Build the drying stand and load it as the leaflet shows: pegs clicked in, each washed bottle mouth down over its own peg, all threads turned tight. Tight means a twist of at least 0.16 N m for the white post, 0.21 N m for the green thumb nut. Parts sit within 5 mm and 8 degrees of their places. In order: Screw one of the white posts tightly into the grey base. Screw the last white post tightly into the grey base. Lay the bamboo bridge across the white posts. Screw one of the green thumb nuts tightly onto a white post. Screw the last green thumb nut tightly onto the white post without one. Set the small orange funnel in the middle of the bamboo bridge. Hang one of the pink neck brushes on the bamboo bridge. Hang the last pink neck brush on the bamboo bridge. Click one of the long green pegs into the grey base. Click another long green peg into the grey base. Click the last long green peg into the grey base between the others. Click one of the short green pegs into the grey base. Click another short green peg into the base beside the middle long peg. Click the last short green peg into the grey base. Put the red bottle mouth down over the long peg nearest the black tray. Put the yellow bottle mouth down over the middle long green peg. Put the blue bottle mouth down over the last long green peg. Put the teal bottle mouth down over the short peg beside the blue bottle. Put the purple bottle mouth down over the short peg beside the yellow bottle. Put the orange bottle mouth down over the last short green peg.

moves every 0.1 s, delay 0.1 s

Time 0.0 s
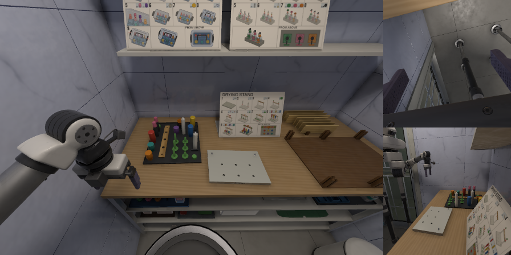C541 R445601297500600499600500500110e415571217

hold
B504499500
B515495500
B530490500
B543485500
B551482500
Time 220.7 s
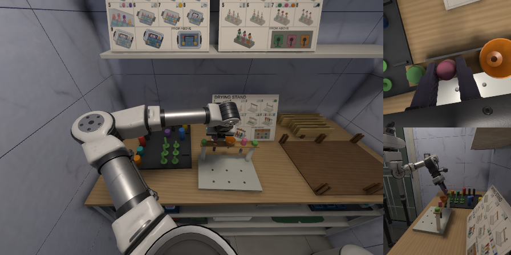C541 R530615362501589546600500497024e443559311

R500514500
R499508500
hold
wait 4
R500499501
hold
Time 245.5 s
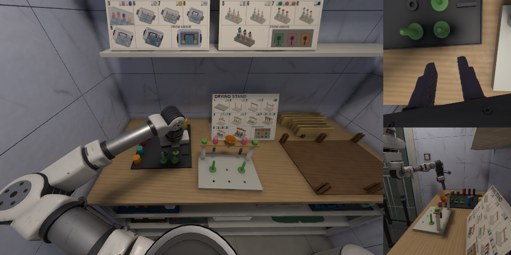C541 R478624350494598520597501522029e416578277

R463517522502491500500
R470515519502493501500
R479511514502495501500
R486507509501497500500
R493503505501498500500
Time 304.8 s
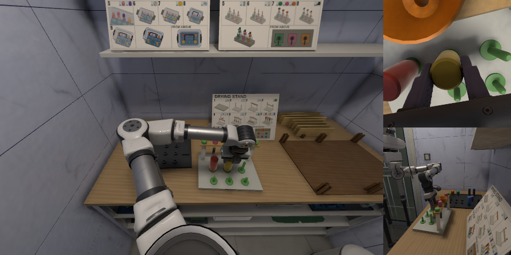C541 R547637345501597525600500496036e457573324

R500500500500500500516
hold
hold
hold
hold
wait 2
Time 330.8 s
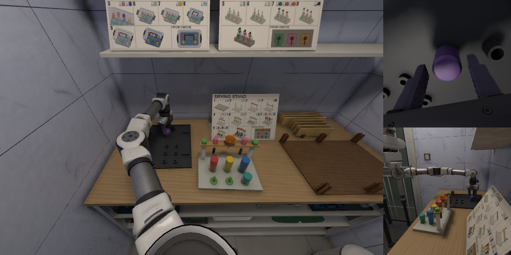C541 R461649412500600499534501594052e453585322

R500507500
hold
hold
R500500500500500500475
hold
hold
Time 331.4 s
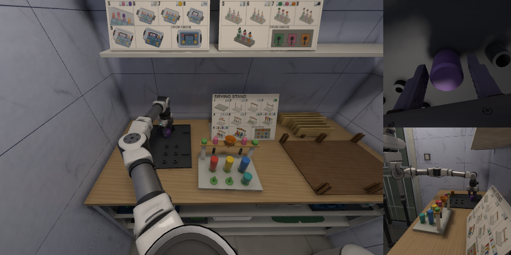C541 R461652412500600499534501594052e454585322

hold
hold
hold
hold
hold
R501489499
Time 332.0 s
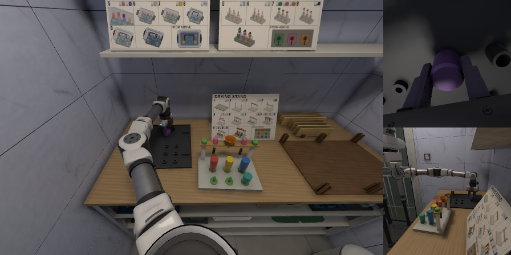C541 R461652412500600499534501594037e454585322

R502478496500501500500
R507474483500503500500
R514478469500506500500
R518485459500508499500
R521492453499509499500
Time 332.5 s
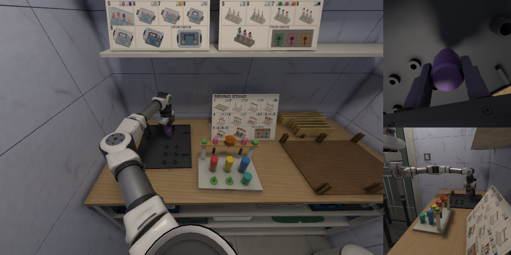C541 R467641400500600500541500591037e441579313

R522497451499510500500
R522498451499510500500e476499474
R522497451499509499500e479500475
R522497451499509499500e482500477
R522496451499510500500e484498478
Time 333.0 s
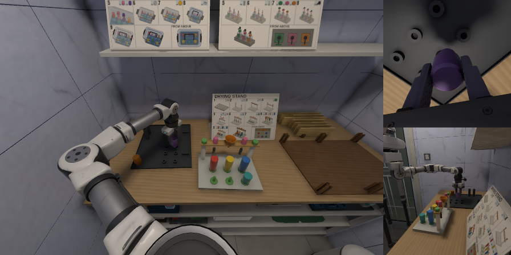C541 R478638373500600500557500582037e428577299

R523496451499510500500e487499481
R523497451499510500500e488498481
R523497452499510499500
R524496453499510499500
R527495453499511500500
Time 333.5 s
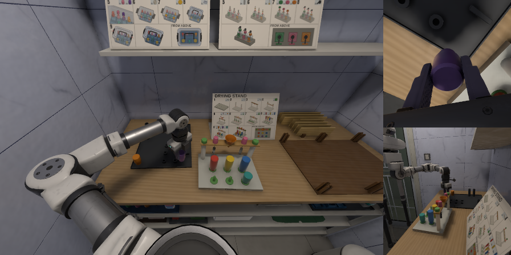C541 R491635347500600500571500570037e421575289

R530496455499513500500
R533495459499514500500
R538494465499516500500
R541494471500517499500
R543494480500517499500
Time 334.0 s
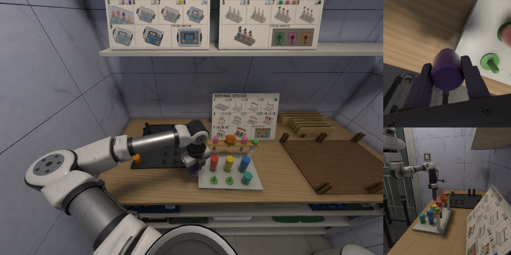C541 R509632326499600500588501548037e425572294

R543493489499518500500e527499538
R543492498499518500500
R543493504500518500500
R543494506500517500500
R542496507500517500500
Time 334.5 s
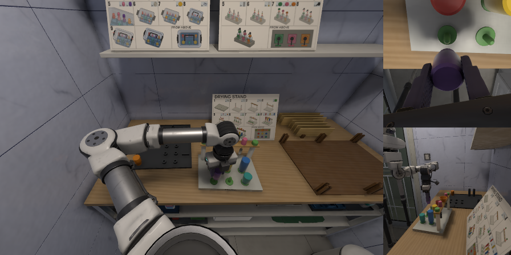C541 R533630325499600500599501516037e444572315

R537500507501515499500
R530505506501512499500
R519509504500508500500
R509512502500504500500
R503508500
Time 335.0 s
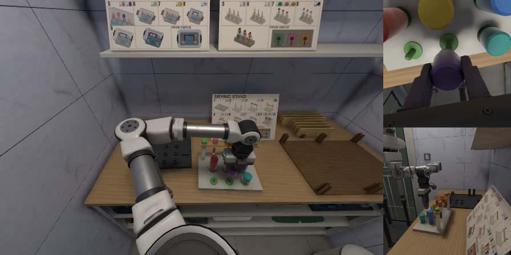C541 R546633328499600500600501497037e456573324

hold
hold
hold
R500504501
R500508501
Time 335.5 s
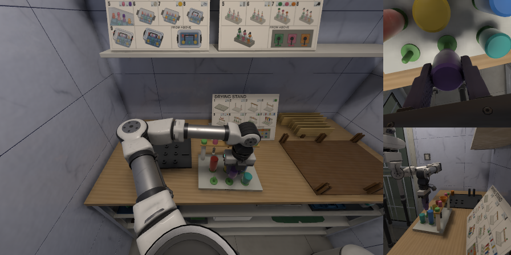C541 R546634328499600500600501497037e457574324

R500512501
R500515501
R500518500
R500520500
R500517500
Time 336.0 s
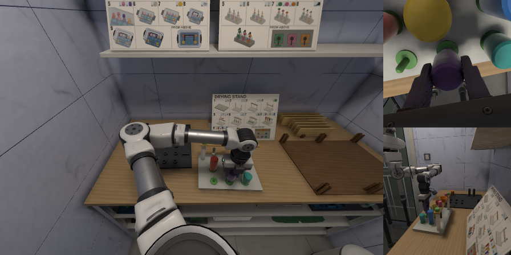C541 R546644328499600500600501497037e457578324

R500513500
R500507500
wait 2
R500499500500500500515
hold
R500500500
